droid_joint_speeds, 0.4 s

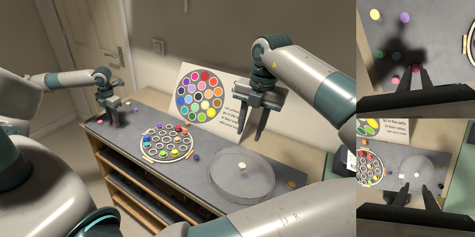R joints 121 46 -98 102 -67 100 -124, 560 -269 248, 0 0 -100, 0 -100 0, 44. L joints 82 66 -78 120 90 -96 54, 501 367 36, 0 0 -100, 0 -100 0, 25. Torso joints 616. Base. Camera 54 -364 664, 64 47 -61, 58 -81 -1

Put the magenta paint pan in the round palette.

[0.00, 0.00, 0.00, 0.00, 0.00, 0.00, 0.00, 0.66, 0.02, 0.00, 0.01, 0.00, 0.02, -0.02, 0.00, 1.00, 0.000, 0.000, 0.000, 0.000]
